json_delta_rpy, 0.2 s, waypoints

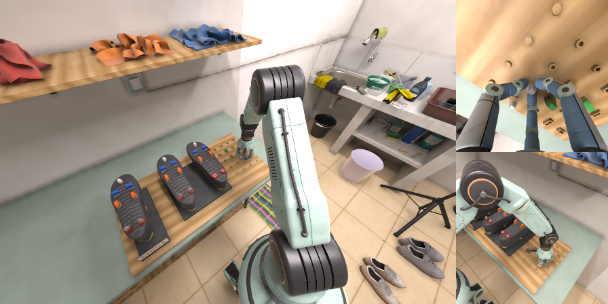R 435 -257 31, 0 0 -100, 96 26 0, 16, tips 0 -16 147, 13 7 148, -15 9 147. Base. Camera 35 163 714, 53 -40 -75, -60 -80 0

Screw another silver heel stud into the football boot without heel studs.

{"arm": {"position": {"x": 0.0, "y": 0.0, "z": 4.0}, "grip": 0.00, "thumb": {"thumb_x": 0.0, "thumb_y": 11.0, "thumb_z": -4.0}, "index": {"index_x": -10.0, "index_y": -5.0, "index_z": -6.0}, "middle": {"middle_x": 10.0, "middle_y": -6.0, "middle_z": -5.0}}, "base": {"forward": 0.1, "left": 0.1, "turn_left": 0.0}}
